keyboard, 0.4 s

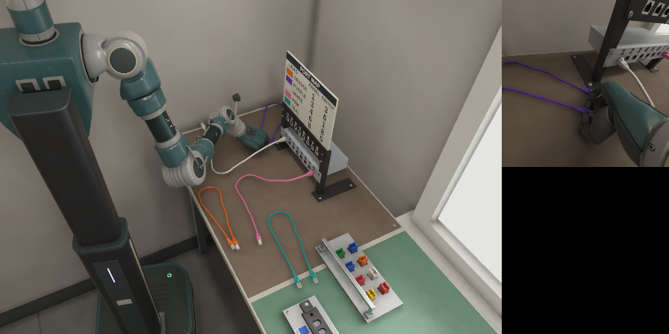R 23 1090 1151, 8 91 41, 96 4 -26, 2, tips 17 35 106, 19 58 108, 6 45 62, -10 42 56, -22 42 51. Base. Camera 1908, 0 73 68, 100 0 0

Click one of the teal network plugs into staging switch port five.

> a31 r4 s7 q1 x1 thumb -1 -4 3 index -1 4 3 ring 0 1 -1
